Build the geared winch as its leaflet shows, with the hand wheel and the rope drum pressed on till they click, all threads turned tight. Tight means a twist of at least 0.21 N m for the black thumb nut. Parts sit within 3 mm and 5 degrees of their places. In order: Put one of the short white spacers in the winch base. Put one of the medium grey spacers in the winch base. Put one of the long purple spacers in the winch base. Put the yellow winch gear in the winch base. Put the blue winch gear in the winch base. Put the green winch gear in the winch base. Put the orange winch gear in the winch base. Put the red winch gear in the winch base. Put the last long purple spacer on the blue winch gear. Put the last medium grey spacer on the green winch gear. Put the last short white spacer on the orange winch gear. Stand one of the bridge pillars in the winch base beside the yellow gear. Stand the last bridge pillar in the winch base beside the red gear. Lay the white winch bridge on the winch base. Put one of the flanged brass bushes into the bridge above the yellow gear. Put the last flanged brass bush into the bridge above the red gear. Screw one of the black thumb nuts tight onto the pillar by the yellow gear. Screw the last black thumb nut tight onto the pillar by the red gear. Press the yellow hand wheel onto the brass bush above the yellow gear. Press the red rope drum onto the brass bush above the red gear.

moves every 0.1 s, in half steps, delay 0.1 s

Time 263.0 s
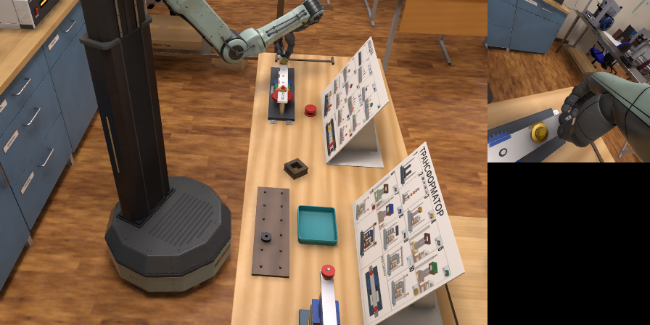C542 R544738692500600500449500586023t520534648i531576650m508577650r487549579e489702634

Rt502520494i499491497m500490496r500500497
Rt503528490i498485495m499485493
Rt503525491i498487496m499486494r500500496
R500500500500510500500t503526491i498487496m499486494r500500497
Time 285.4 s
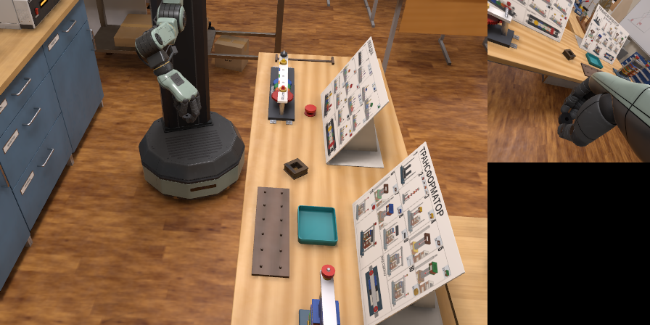C542 R461738580500600500584500445020t520535649i531574650m508574649r487552567e438696678

B497500542
B498500534
R497500500 B498500524
B499500513
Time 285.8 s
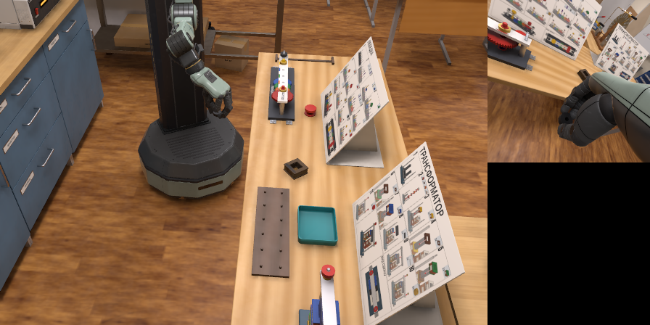C542 R483737586499600500590501455020t520535649i531574650m508574649r487552567e446696680

R496500499
hold
hold
hold
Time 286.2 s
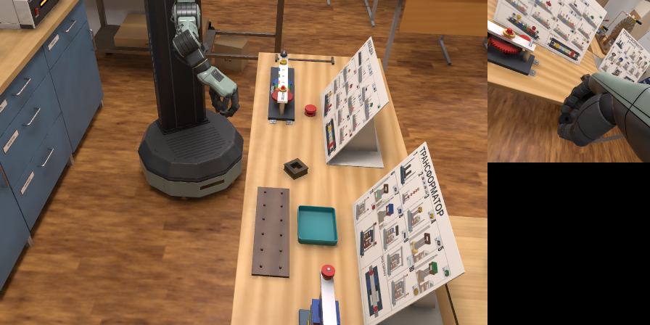C542 R485738587500600500590500457020t520535649i531574650m508574649r487552567e447696680

hold
R530494516500492500500
R563486530500484500500
R583482539500480500500
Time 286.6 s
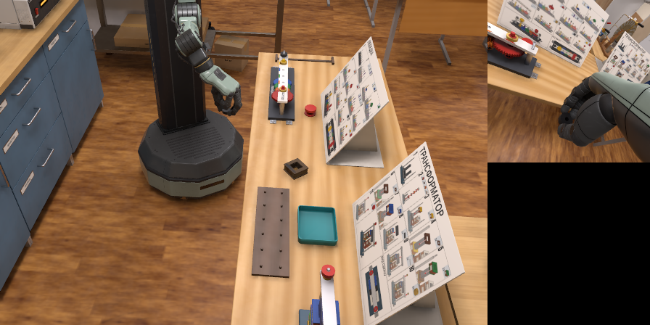C542 R489737589500600500592500460020t520535649i531574650m508574649r487552567e448696680

R590480543500478500500
R590480543500476500500
R589480545500476500500t500515496i498490497
R590482543501478499500t500516496
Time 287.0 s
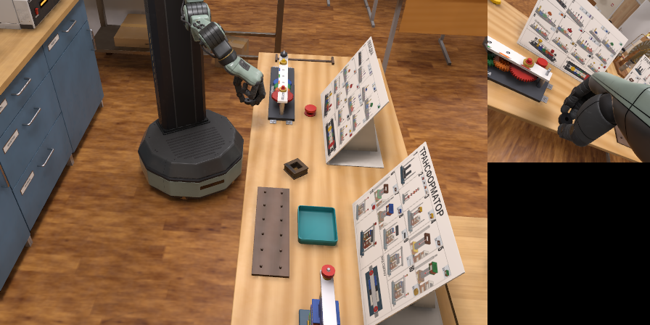C542 R511732600499600499598501479020t520535649i531574650m508574649r487552567e458696682

R592484545501478499500
R592486545501476499500m499493497
R586490542501478499500
R570498534500482500500t502517495i498490496
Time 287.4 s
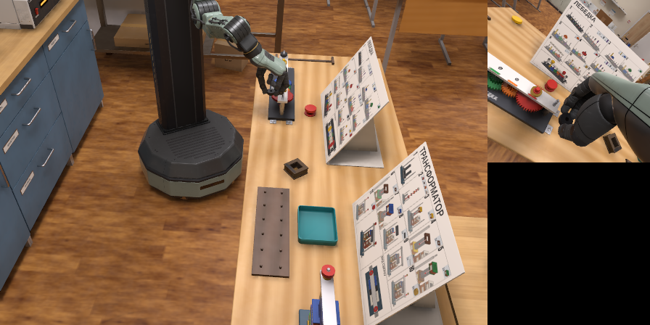C542 R529729609500600500600500494020t519535649i531574650m508574649r487552567e465694682

R551506526500486500500
R527506513
hold
R500500500
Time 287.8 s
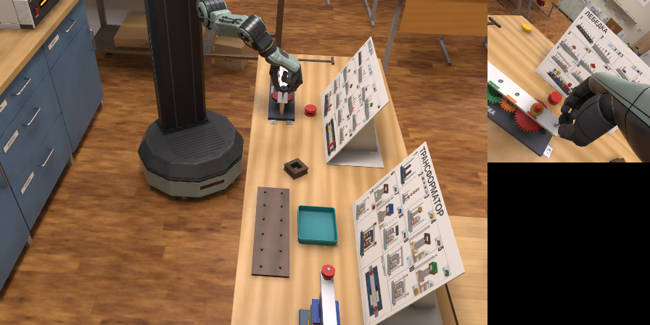C542 R538730613499600500600501502020t519535648i530574650m507573649r487552567e471692682

hold
hold
R500504503
R499508504
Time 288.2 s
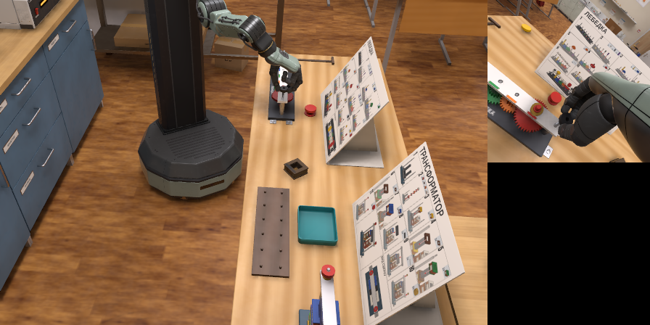C542 R538730613500600500600500502020t519535648i530574650m507573649r487552567e471693683

R500510503
R500510500
R500512500
R500512500
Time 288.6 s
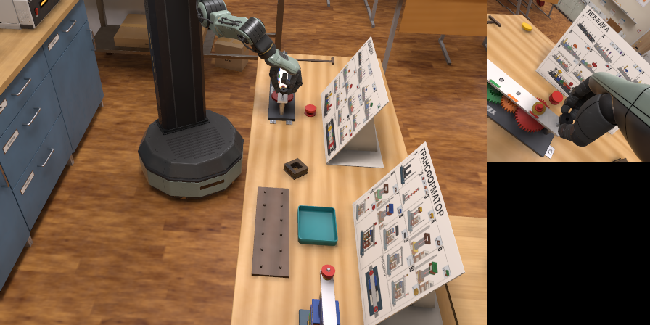C542 R538733614500600500600500502020t519535648i530574650m507573649r487552567e471693683

R500512500
R500510500
R500510500
R500510500
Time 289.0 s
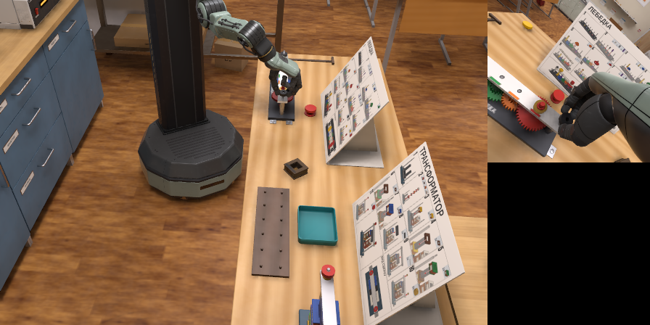C542 R538735614500600500600500502020t519535648i530574650m507573649r487552567e471694684

R500512500
R501510501
R501506501
R500502500
